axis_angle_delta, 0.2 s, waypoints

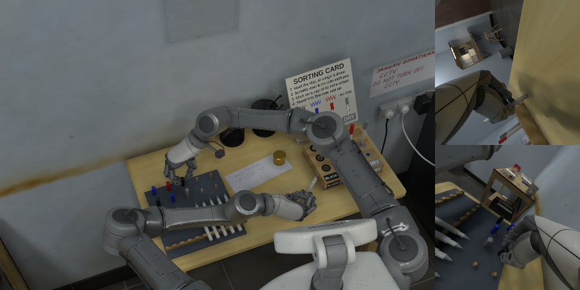R 678 136 42, 0 0 -100, 6 100 0, 11, tips 16 38 134, 25 65 135, 7 65 135, -11 44 71. L 476 -178 52, 57 -77 -30, 82 54 17, 4, tips 17 -41 134, 26 -61 135, 9 -61 136, -10 -40 65. Base. Camera -451 394 1602, 60 -20 -77, -35 -94 -3

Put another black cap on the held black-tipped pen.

right position: 0.0 0.0 0.0; rotation: -0.03 1.00 -0.05 0.6; gripper: 0.4; thumb: 0.1 0.4 0.0; index: 0.0 -0.4 0.0; middle: 0.0 -0.4 0.0; ring: 0.0 -0.1 0.0
left position: 0.0 0.0 0.0; rotation: -0.61 0.79 0.01 0.5; gripper: 0.0; thumb: 0.1 -2.8 -1.3; index: -0.4 1.5 -0.7; middle: -0.3 1.6 -0.9; ring: 0.0 -0.1 -0.1
base: 0.0 0.0 0.0
